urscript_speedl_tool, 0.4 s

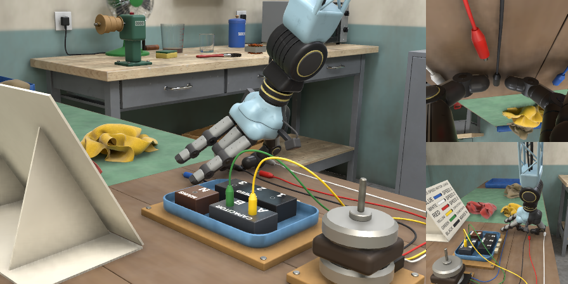R 52 326 1061, -35 88 32, -80 -10 -59, 21, tips 0 -23 156, 30 125 157, 0 22 160, -30 123 159. Base. Camera 333, 0 25 97, 100 -1 0

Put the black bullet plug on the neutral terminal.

speedl(in_tool([0.000, -0.001, 0.001, 0.00, 0.00, 0.00]), a=5)
rq_move(233)
set_thumb([0.000, 0.013, 0.001])
set_index([0.000, 0.000, 0.000])
set_middle([0.000, -0.017, 0.000])
set_ring([0.000, 0.000, 0.000])
set_base([0.000, 0.000, 0.000])
